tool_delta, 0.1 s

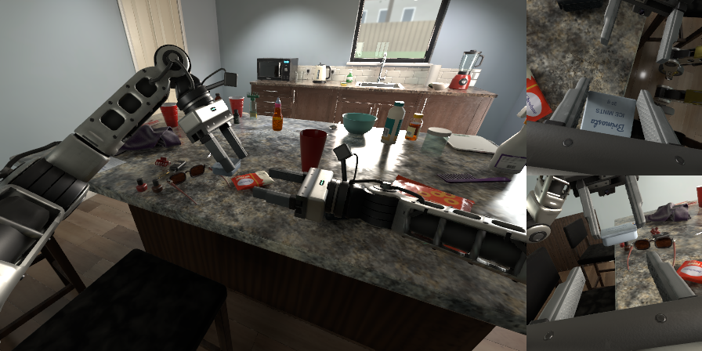R 9 231 382, -92 0 39, 39 0 92, 73. L -60 198 424, 53 83 -16, -30 1 -95, 56. Camera 358, 0 49 87, 100 0 0

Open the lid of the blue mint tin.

R500500500500500500500 L514511507494501509487
